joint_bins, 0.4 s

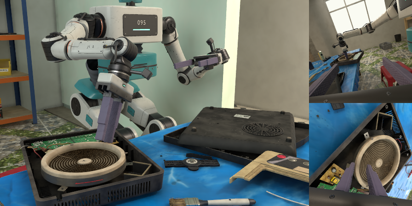R joints 69 49 -66 70 48 -89 -5, 591 -501 76, 18 -42 -89, 34 -82 46, 35. L joints 3 26 3 118 -70 81 -68, 365 83 207, 5 -100 -7, -99 -4 -15, 128. Torso joints 47. Camera 1297 -949 376, -72 65 -24, 67 75 0

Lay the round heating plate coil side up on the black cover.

121 126 127 125 126 135 130 69 128 128 128 128 128 128 128 255 128
